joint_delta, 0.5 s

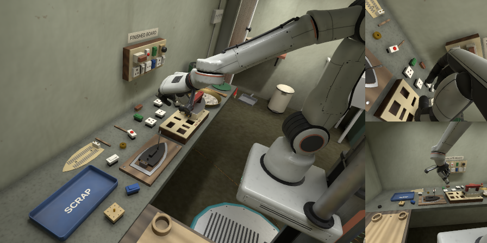R joints -21 -5 131 -74 50 44, 532 19 186, -1 -48 -88, 100 -5 1, 20, tips 24 37 154, 24 95 156, 9 62 105, -14 57 94, -30 56 85. Torso joints 487. Camera 256 733 642, 26 -79 -56, -89 -41 17

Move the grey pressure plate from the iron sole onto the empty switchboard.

R346615399429699496498t500501500i500499500m500500500r500500500l500499500
